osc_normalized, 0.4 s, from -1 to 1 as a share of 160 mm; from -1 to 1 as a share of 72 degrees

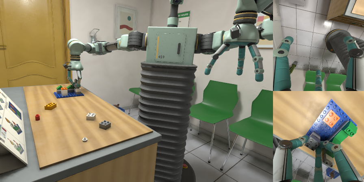R 166 -571 77, 7 3 -100, -57 -82 -6, 20, tips 0 -38 147, 4 6 146, -8 4 144. L 481 226 250, 0 0 -100, 0 -100 0, 142, tips 0 82 147, 71 -41 147, -71 -41 147. Base. Camera 1067 27 298, -95 -21 -23, -22 97 6

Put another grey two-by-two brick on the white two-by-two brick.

[0.003, -0.001, -0.033, -0.002, -0.003, 0.000, 0.93, 0.000, 0.000, 0.000, 0.000, 0.000, 0.000, 0.000, 0.000, 0.000, 0.003, 0.000, -0.001, 0.000, 0.000, 0.000, -1.00, 0.000, 0.000, 0.000, 0.000, 0.000, 0.000, 0.000, 0.000, 0.000, 0.000, 0.000, 0.000]
